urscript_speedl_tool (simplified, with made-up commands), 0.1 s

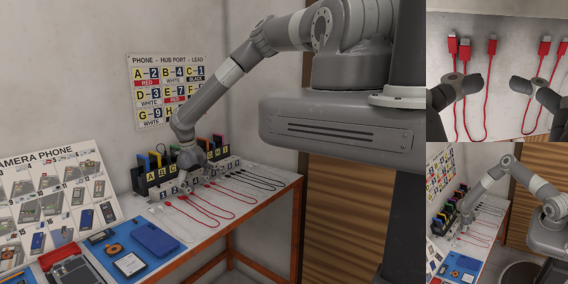R -82 446 943, 12 98 13, 69 -17 70, 32, tips 0 -29 157, 30 125 157, 0 26 160, -30 124 157. Base. Camera 1267, -1 27 96, 100 4 0

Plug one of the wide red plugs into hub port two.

speedl(in_tool([-0.047, 0.031, -0.052, -0.04, 0.17, 0.19]), a=5)
rq_move(207)
set_thumb([0.000, 0.014, 0.003])
set_index([0.000, 0.000, 0.000])
set_middle([0.000, 0.000, 0.000])
set_ring([0.000, 0.000, 0.000])
set_base([0.000, 0.000, 0.00])
